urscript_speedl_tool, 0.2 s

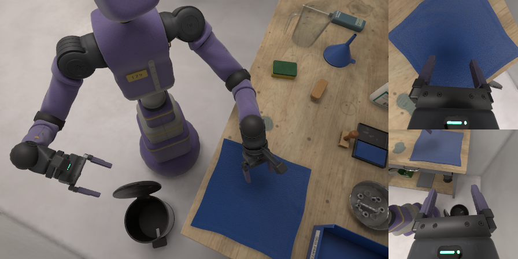R -249 613 101, 86 45 -24, -20 -13 -97, 68. L 192 716 135, 25 80 -55, -91 1 -41, 68. Camera 1723, -1 93 36, 100 1 0

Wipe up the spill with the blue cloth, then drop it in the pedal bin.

speedl(in_tool([-0.001, 0.000, -0.002, 0.00, 0.00, 0.00]), a=5) # right
rq_move(0) # right
speedl(in_tool([0.036, 0.051, 0.125, 0.04, -0.23, -0.09]), a=5) # left
rq_move(0) # left
